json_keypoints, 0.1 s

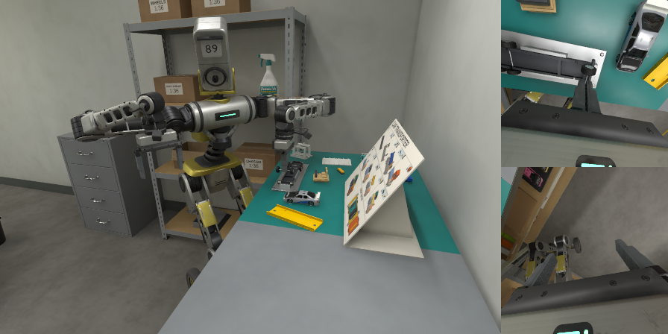R 302 -353 969, 0 0 -100, 0 -100 0, 110. L 377 87 884, 0 0 -100, 57 -82 0, 1. Base. Camera 1161 -568 1294, -78 50 -37, 55 83 -4
{"right": {"points": [302.7, -353.2, 1088.5, 302.4, -288.4, 968.4, 302.6, -418.4, 968.7]}, "left": {"points": [377.5, 87.8, 1004.3, 383.4, 78.8, 884.3, 371.3, 96.2, 884.3]}, "base": [0.0, 0.0, 0.000]}

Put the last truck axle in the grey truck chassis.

{"right": {"points": [302.1, -354.0, 1088.5, 302.0, -289.1, 968.5, 302.2, -419.1, 968.6]}, "left": {"points": [377.7, 87.1, 1004.3, 383.2, 78.7, 884.4, 371.7, 95.2, 884.3]}, "base": [0.0, 0.0, 0.042]}
